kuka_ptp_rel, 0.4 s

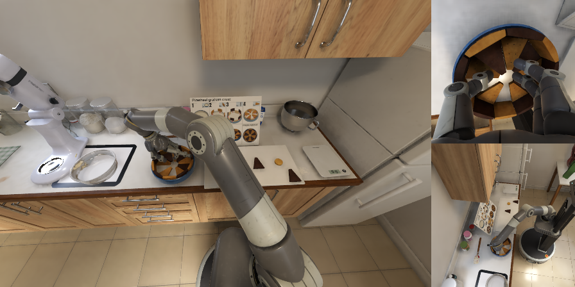R joints -44 50 24 66 -57 94 115, 451 517 48, 7 -23 -97, 29 -93 24, 39, tips 0 -32 176, 30 29 178, 0 30 178, -30 125 157. Torso joints 739. Base. Head 11 47. Camera 18 172 694, 67 13 -73, 18 -98 0

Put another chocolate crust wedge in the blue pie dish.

PTP_REL {A1 1.23, A2 0.34, A3 1.50, A4 -0.13, A5 -1.41, A6 0.42, A7 -0.06}
GRIP(38.1)
